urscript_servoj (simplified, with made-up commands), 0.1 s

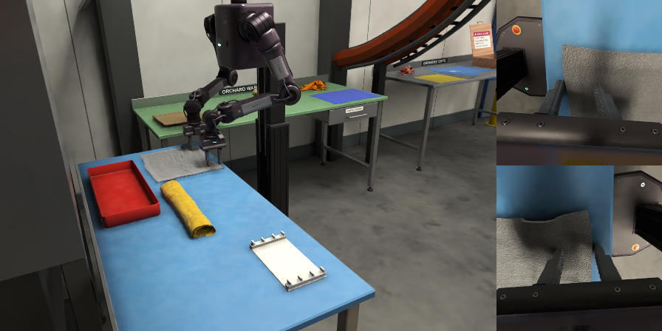R joints -20 17 -27 105 -24 -78 146, 271 -104 15, 0 0 -100, -100 3 0, 44. L joints -27 8 -22 106 18 -78 94, 273 135 15, 0 0 -100, 100 -3 0, 44. Torso joints 890. Base. Camera 860 1661 677, -41 -83 -39, -89 46 -3
right: servoj([-0.3498, 0.2926, -0.4745, 1.8272, -0.4145, -1.3586, 2.5504])
right: rq_move(152)
left: servoj([-0.4776, 0.1311, -0.3925, 1.8571, 0.3194, -1.3558, 1.6335])
left: rq_move(152)
set_torso([0.890])
set_base([0.000, 0.000, 0.0000])

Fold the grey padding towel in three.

right: servoj([-0.3497, 0.2893, -0.4719, 1.8242, -0.4172, -1.3596, 2.5480])
left: servoj([-0.4773, 0.1287, -0.3905, 1.8509, 0.3181, -1.3518, 1.6327])
